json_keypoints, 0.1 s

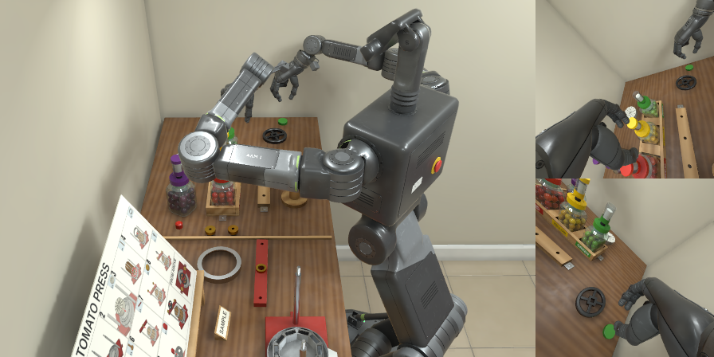R 599 -331 147, 2 -3 -100, 69 72 -1, 26, tips 15 26 124, 23 67 125, 7 67 125, -10 40 65, -21 39 59. L 469 50 313, 2 1 -100, -96 28 -1, 45, tips 16 -17 125, 23 -76 125, 6 -76 125, -10 -40 66, -21 -39 59. Base. Camera -475 1073 1191, 49 -60 -63, -77 -64 0
{"right": {"points": [596.6, -328.4, 267.4, 582.7, -348.2, 147.6, 614.6, -314.8, 147.3], "thumb": [14.8, 26.0, 124.0], "index": [23.4, 67.1, 125.4], "middle": [6.8, 67.2, 124.9], "ring": [-9.5, 39.7, 65.4], "little": [-21.3, 38.9, 59.5]}, "left": {"points": [467.3, 49.0, 432.9, 438.3, 59.1, 312.5, 500.3, 40.9, 313.4], "thumb": [15.7, -16.7, 124.7], "index": [23.2, -76.0, 125.5], "middle": [6.4, -76.4, 125.0], "ring": [-9.6, -40.2, 65.9], "little": [-20.9, -39.2, 59.4]}, "base": [0.0, 0.0, 0.000]}

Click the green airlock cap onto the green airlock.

{"right": {"points": [619.3, -342.8, 205.4, 608.3, -368.5, 86.4, 645.9, -341.2, 86.1], "index": [23.4, 67.0, 125.4], "middle": [6.8, 67.3, 124.9], "ring": [-9.6, 40.0, 64.8], "little": [-21.5, 39.1, 60.0]}, "left": {"points": [467.3, 48.9, 433.2, 438.2, 59.0, 312.8, 500.4, 40.8, 313.7], "thumb": [15.9, -16.8, 124.7], "index": [23.2, -75.7, 125.5], "middle": [6.4, -76.3, 125.0], "ring": [-9.6, -40.2, 65.7], "little": [-21.5, -39.2, 58.9]}, "base": [-0.1, 0.0, 0.000]}
